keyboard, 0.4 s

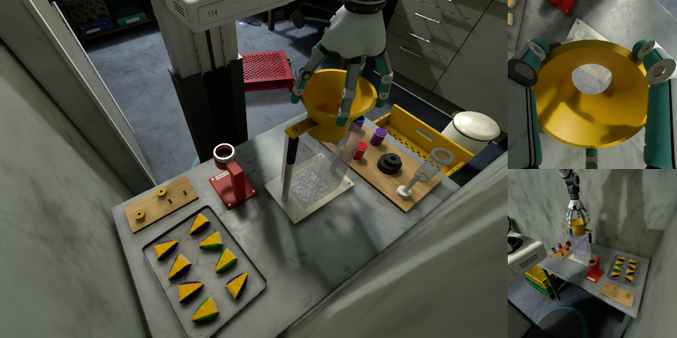R 159 307 411, 0 100 -1, 98 0 21, 151, tips 0 -88 147, 80 -28 147, 49 65 148, -48 65 148, -80 -28 147. Camera 673, -3 81 58, 100 3 0

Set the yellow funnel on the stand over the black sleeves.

> f4 x14 thumb 1 2 0 index 0 -1 0 ring -2 1 0 little 1 -1 0
